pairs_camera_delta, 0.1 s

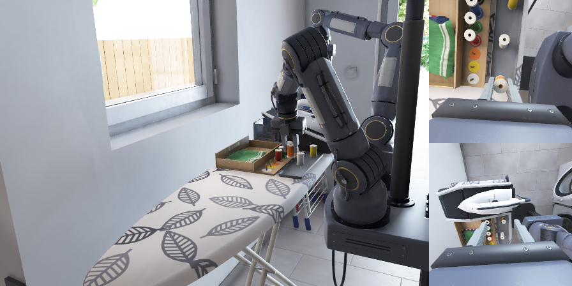R 442 -287 1554, 5 96 27, 87 8 -48, 60. L 273 20 1328, 18 87 46, 87 9 -49, 27. Base. Camera 1399, -5 -96 -26

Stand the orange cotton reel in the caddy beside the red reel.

R: position x=+0 y=+0 z=+0 | L: position x=-13 y=-19 z=+27 rotation rx=+0.3 ry=-0.2 rz=+0.0 grip=-3
